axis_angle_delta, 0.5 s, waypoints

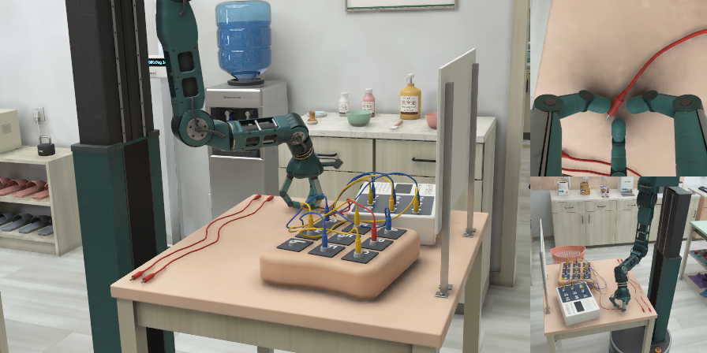R 285 264 3, 0 0 -100, -5 -100 0, 24, tips 0 -21 137, 17 10 136, -17 10 136. Base. Camera 912 -1449 552, -39 89 -24, 92 39 -4

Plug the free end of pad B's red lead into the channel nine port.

position: 0.0 0.0 -0.7; rotation: 0.76 -0.65 -0.05 0.1; gripper: 1.2; thumb: 0.0 0.6 0.0; index: -0.5 -0.3 0.0; middle: 0.5 -0.3 0.0
base: 0.0 0.0 0.0
